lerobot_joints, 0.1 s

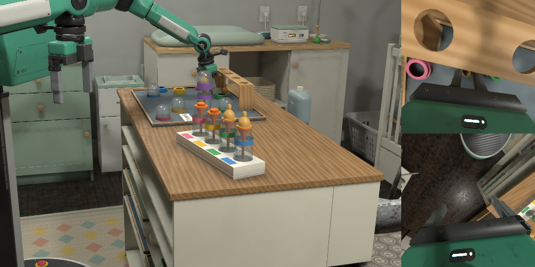R joints 90 64 -80 132 -83 98 -112, 421 -270 1097, 0 0 -100, 0 100 0, 110. L joints 61 95 -94 76 -85 46 21, 384 822 868, 18 15 -97, 63 -78 -1, 25. Torso joints 691. Base. Camera 1116 -1316 1385, -33 90 -30, 94 35 1
{"right_j1.pos": 90.3, "right_j2.pos": 64.5, "right_j3.pos": -80.0, "right_j4.pos": 131.5, "right_j5.pos": -83.1, "right_j6.pos": 97.5, "right_j7.pos": -112.4, "right_grip.pos": 100, "left_j1.pos": 61.4, "left_j2.pos": 95.2, "left_j3.pos": -93.9, "left_j4.pos": 76.3, "left_j5.pos": -84.6, "left_j6.pos": 46.2, "left_j7.pos": 20.6, "left_grip.pos": 23, "t1.pos": 690.6, "forward.pos": 0.0, "left.pos": 0.0, "turn_left.pos": 0.0}

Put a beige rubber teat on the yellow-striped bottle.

{"right_j1.pos": 90.3, "right_j2.pos": 64.5, "right_j3.pos": -80.0, "right_j4.pos": 131.6, "right_j5.pos": -83.1, "right_j6.pos": 97.5, "right_j7.pos": -112.4, "right_grip.pos": 100, "left_j1.pos": 61.4, "left_j2.pos": 95.3, "left_j3.pos": -93.8, "left_j4.pos": 76.4, "left_j5.pos": -84.6, "left_j6.pos": 46.3, "left_j7.pos": 20.6, "left_grip.pos": 21, "t1.pos": 690.6, "forward.pos": 0.0, "left.pos": 0.0, "turn_left.pos": 0.0}
